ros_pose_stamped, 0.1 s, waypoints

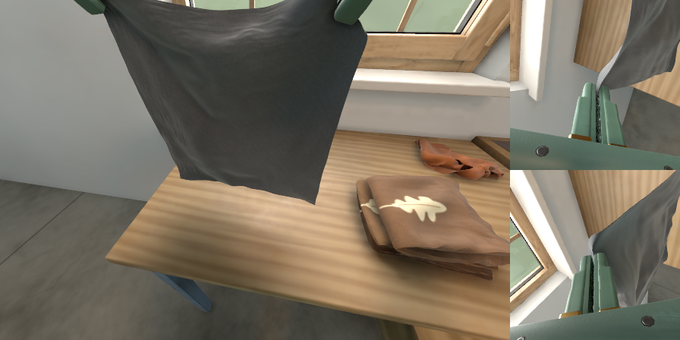R 493 -26 1142, 65 30 -70, -73 -3 -68, 2. L 494 250 1148, 68 -10 -73, -73 0 -68, 2. Base. Head 12 43. Camera 268 17 1135, 72 15 -68, 20 -98 0
right_pose: {position: {x: 0.4927, y: -0.0260, z: 1.1419}, orientation: {x: -0.699, y: 0.602, z: -0.160, w: 0.351}}
right_gripper: {position: 0.0016}
left_pose: {position: {x: 0.4936, y: 0.2499, z: 1.1476}, orientation: {x: -0.644, y: 0.670, z: -0.292, w: 0.226}}
left_gripper: {position: 0.0017}
base: {forward: 0.0000, left: 0.0000, turn_left: 0.000}
head: {pan: 0.201, tilt: 0.752}

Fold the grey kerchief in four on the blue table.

right_pose: {position: {x: 0.4851, y: -0.0260, z: 1.1331}, orientation: {x: -0.698, y: 0.599, z: -0.165, w: 0.355}}
right_gripper: {position: 0.0000}
left_pose: {position: {x: 0.4860, y: 0.2511, z: 1.1385}, orientation: {x: -0.643, y: 0.668, z: -0.296, w: 0.229}}
left_gripper: {position: 0.0000}
base: {forward: 0.0001, left: 0.0000, turn_left: 0.001}
head: {pan: 0.199, tilt: 0.745}
